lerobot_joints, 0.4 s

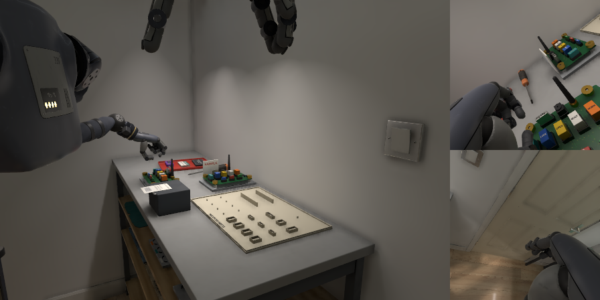R joints 118 73 -77 132 91 -95 58, 400 -270 454, 0 0 -100, 100 0 0, 96, tips 15 -12 123, 21 106 124, 4 106 125, -13 107 122, -28 104 102. L joints -41 26 72 91 81 -56 -45, 181 699 100, 24 9 -97, -90 -36 -26, 9, tips 18 -30 106, 18 -64 108, 6 -43 74, -10 -40 66, -22 -39 60. Torso joints 820. Base. Camera 390 -574 414, 6 97 -21, 100 -6 0
{"right_j1.pos": 118.2, "right_j2.pos": 73.4, "right_j3.pos": -77.0, "right_j4.pos": 131.5, "right_j5.pos": 91.2, "right_j6.pos": -95.1, "right_j7.pos": 57.9, "right_grip.pos": 100, "right_thumb_x.pos": 15.0, "right_thumb_y.pos": -12.1, "right_thumb_z.pos": 123.1, "right_index_x.pos": 21.1, "right_index_y.pos": 105.6, "right_index_z.pos": 124.2, "right_middle_x.pos": 4.0, "right_middle_y.pos": 106.3, "right_middle_z.pos": 125.3, "right_ring_x.pos": -12.5, "right_ring_y.pos": 106.7, "right_ring_z.pos": 121.6, "right_little_x.pos": -28.1, "right_little_y.pos": 104.4, "right_little_z.pos": 102.2, "left_j1.pos": -40.9, "left_j2.pos": 25.9, "left_j3.pos": 71.6, "left_j4.pos": 91.0, "left_j5.pos": 81.4, "left_j6.pos": -56.4, "left_j7.pos": -45.1, "left_grip.pos": 9, "left_thumb_x.pos": 18.1, "left_thumb_y.pos": -29.7, "left_thumb_z.pos": 106.4, "left_index_x.pos": 17.5, "left_index_y.pos": -64.3, "left_index_z.pos": 107.8, "left_middle_x.pos": 5.8, "left_middle_y.pos": -43.2, "left_middle_z.pos": 74.4, "left_ring_x.pos": -10.2, "left_ring_y.pos": -40.5, "left_ring_z.pos": 65.7, "left_little_x.pos": -21.6, "left_little_y.pos": -39.0, "left_little_z.pos": 59.8, "t1.pos": 819.9, "forward.pos": 0.0, "left.pos": 0.0, "turn_left.pos": 0.0}

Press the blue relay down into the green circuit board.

{"right_j1.pos": 118.2, "right_j2.pos": 73.4, "right_j3.pos": -77.0, "right_j4.pos": 131.5, "right_j5.pos": 91.2, "right_j6.pos": -95.1, "right_j7.pos": 57.9, "right_grip.pos": 100, "right_thumb_x.pos": 14.9, "right_thumb_y.pos": -12.0, "right_thumb_z.pos": 123.1, "right_index_x.pos": 21.1, "right_index_y.pos": 105.6, "right_index_z.pos": 124.3, "right_middle_x.pos": 3.9, "right_middle_y.pos": 106.3, "right_middle_z.pos": 125.3, "right_ring_x.pos": -12.6, "right_ring_y.pos": 106.7, "right_ring_z.pos": 121.6, "right_little_x.pos": -28.2, "right_little_y.pos": 104.3, "right_little_z.pos": 102.2, "left_j1.pos": -40.8, "left_j2.pos": 25.6, "left_j3.pos": 71.5, "left_j4.pos": 91.1, "left_j5.pos": 81.0, "left_j6.pos": -56.0, "left_j7.pos": -45.1, "left_grip.pos": 10, "left_thumb_x.pos": 32.1, "left_thumb_y.pos": -33.7, "left_thumb_z.pos": 108.4, "left_index_x.pos": 16.6, "left_index_y.pos": -73.3, "left_index_z.pos": 112.8, "left_middle_x.pos": 5.8, "left_middle_y.pos": -43.2, "left_middle_z.pos": 80.4, "left_ring_x.pos": -10.2, "left_ring_y.pos": -40.5, "left_ring_z.pos": 67.7, "left_little_x.pos": -21.4, "left_little_y.pos": -39.0, "left_little_z.pos": 59.8, "t1.pos": 819.9, "forward.pos": 0.0, "left.pos": 0.0, "turn_left.pos": 0.0}
